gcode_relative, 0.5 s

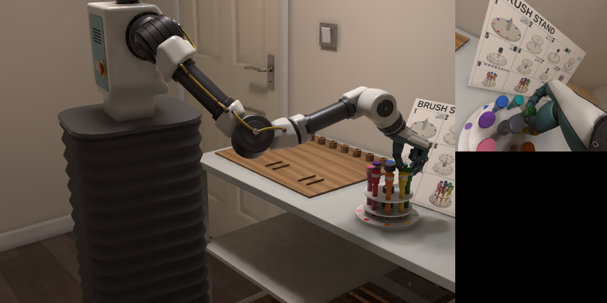R 565 -484 140, 4 3 -100, 98 -19 3, 13, tips 12 30 124, 20 56 124, 9 61 125, -10 43 56, -22 42 50. Base. Camera -473 -1571 691, 41 86 -32, 90 -44 -3

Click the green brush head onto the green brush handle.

G91 G1 X-0.8 Y-0.4 Z-4.5 A0.0 B0.0 C0.0 S0.3
M100 (thumb) -3.2 0.8 -0.8
M100 (index) 1.2 1.6 0.6
M100 (middle) 0.0 1.0 0.0
